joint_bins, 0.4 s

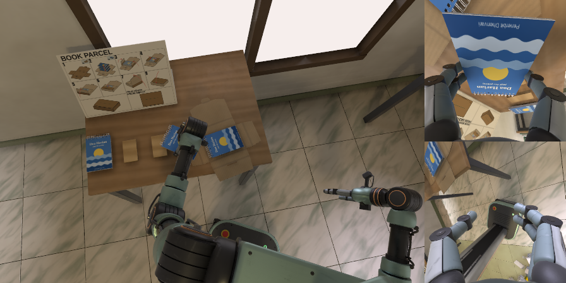R joints -6 18 110 46 -96 91, 398 -197 144, 6 48 -87, 19 -86 -47, 65, tips 0 -41 146, 12 40 147, -12 40 147. L joints 3 20 88 2 -89 -7, 443 430 65, 3 30 -95, -99 11 0, 101, tips 0 60 146, 12 -59 147, -12 -59 147. Torso joints 801. Base. Camera 128 217 1151, 31 8 -95, 29 -96 2

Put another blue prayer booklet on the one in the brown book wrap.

128 128 128 128 128 128 132 128 128 128 128 128 128 128 128 128 157 91 100 89 111 180 175 128 128 128 128 128 128 128 128 128 128 128 128 128
